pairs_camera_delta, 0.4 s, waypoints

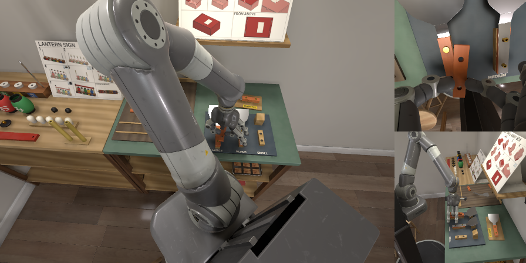R 117 10 824, 4 57 82, 96 20 -19, 15, tips 0 -21 158, 30 106 171, 0 18 160, -30 105 170. Base. Head -40 56. Camera 771, 0 -56 -83

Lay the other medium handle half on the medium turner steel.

position x=+74 y=-16 z=+16 rotation rx=+0.3 ry=-4.7 rz=-8.2 grip=-15 thumb thumb_x=+0 thumb_y=+3 thumb_z=-1 index index_x=+0 index_y=+0 index_z=+0 middle middle_x=+0 middle_y=-4 middle_z=-2 ring ring_x=+0 ring_y=+0 ring_z=+0 | base forward=+0 left=+0 turn_left=+0.0
